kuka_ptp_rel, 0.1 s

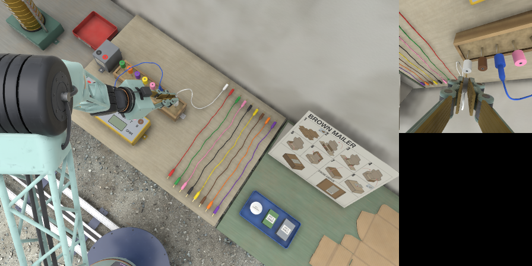R joints -36 44 121 -102 40 159, 770 268 181, 63 -32 -70, 45 89 0, 11. Torso joints 155. Camera 419 0 1282, 26 8 -96, 58 -81 9

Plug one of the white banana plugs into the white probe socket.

PTP_REL {A1 -0.05, A2 0.29, A3 -0.10, A4 -0.15, A5 0.05, A6 0.27}
GRIP(0.0)
